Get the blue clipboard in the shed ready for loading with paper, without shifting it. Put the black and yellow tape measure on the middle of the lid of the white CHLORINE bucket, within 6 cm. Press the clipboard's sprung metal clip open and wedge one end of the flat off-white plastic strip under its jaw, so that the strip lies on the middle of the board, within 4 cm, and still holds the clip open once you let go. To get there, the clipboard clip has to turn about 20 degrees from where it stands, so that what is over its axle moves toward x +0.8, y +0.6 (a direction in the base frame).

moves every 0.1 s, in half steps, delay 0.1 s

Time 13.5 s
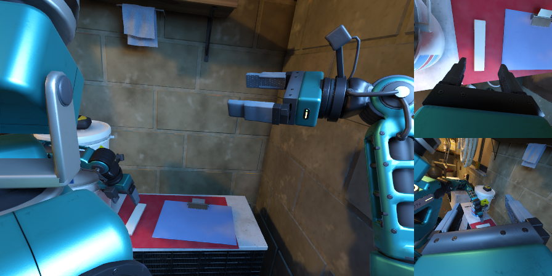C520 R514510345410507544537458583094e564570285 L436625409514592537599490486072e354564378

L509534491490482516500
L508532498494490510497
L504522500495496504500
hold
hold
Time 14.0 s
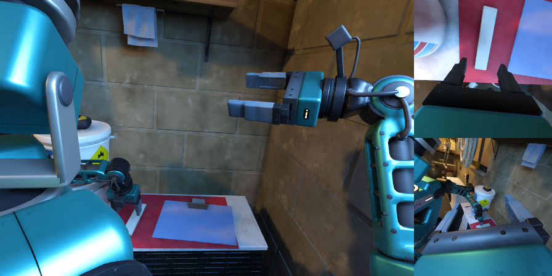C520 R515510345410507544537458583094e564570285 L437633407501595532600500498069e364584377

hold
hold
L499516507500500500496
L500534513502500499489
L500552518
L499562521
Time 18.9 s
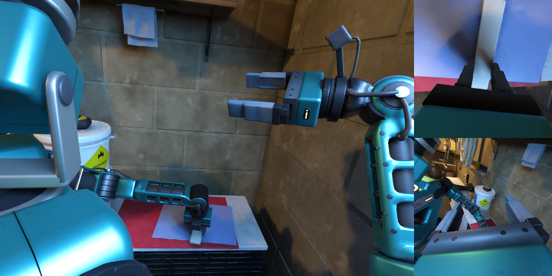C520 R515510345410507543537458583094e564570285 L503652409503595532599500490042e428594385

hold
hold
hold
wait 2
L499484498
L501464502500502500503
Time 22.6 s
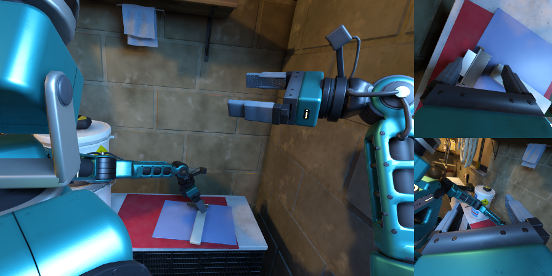C520 R514510345410507543537457583094e564570285 L505649447548586518535500406087e422584393

L499524494
hold
hold
hold
L499522494496500502496
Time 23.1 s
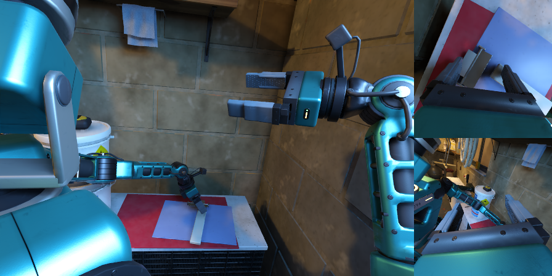C520 R514510345410507543537457583094e564570285 L505649448548586518535500406088e423584393

L498522496496498502500
L499522498496496502492
L498522496496496500500
L498522496496496500496
L497522499496494502500
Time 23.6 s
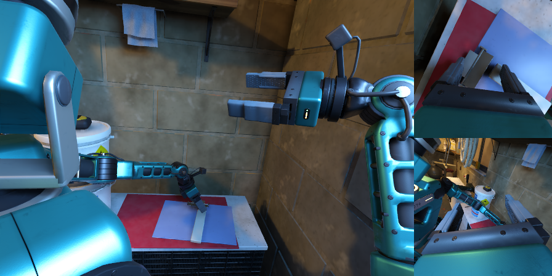C520 R514510345410507543537457583094e564570285 L505649449548586518537499407077e423584393

L497522499496494502496
L498522501496494502500
L497522499496494502495
L496522502496494502500
L497522499496494502496
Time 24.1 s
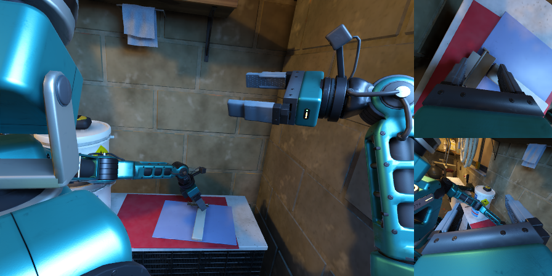C520 R514510345410507543537457583094e564570285 L505649450547586521542499409068e424584393

L496522500496494502500
L497522499496494502497
L496522502496492502500
L497522499496492502500
hold
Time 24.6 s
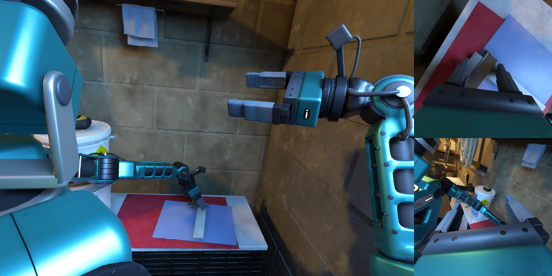C520 R514510345410507543537457583094e564570285 L505649451546586523547498412061e425584393

hold
L495516498
L495508498
L495494498
L498476496497498504505
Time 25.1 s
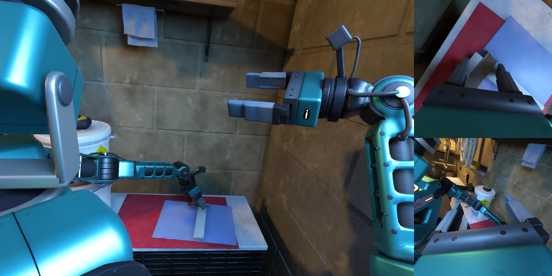C520 R515510345410507543537458583094e564570285 L505649451546586523548498412061e425584393

L513452485498492501500
L527436469498486501513
L540438454497478504500
L549444445497474504509
L552448439499472503500
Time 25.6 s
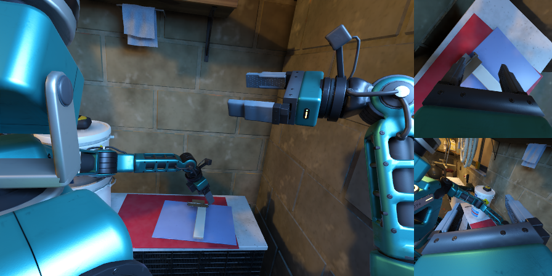C520 R515510345410507543537458583094e564570285 L511635443540587527559498419078e423580396

L552448439500470504508
L551452441498472505500
L547456446497476504503
L533466459498482501500
L523478473498488501500
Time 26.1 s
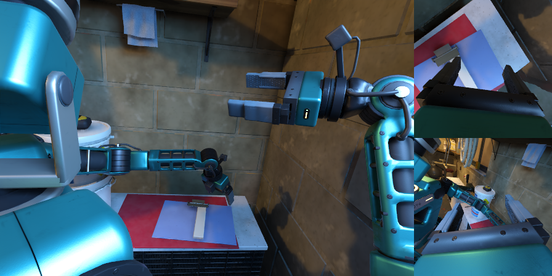C520 R515510345410507543537458583094e564570285 L524622427530589535577499437094e435575394

L510490488499494503500
hold
L500500500500500500500
hold
hold
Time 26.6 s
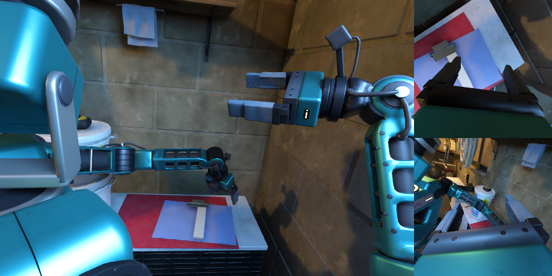C520 R515510345410507543537458583094e564570285 L526620425527589536580500440094e439574393

hold
hold
hold
hold
hold
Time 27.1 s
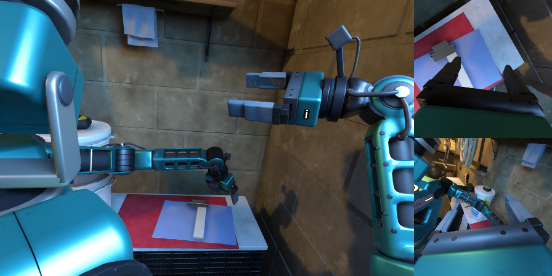C520 R515510345410507543537458583094e564570285 L526620425527589536580500440094e439574393

done
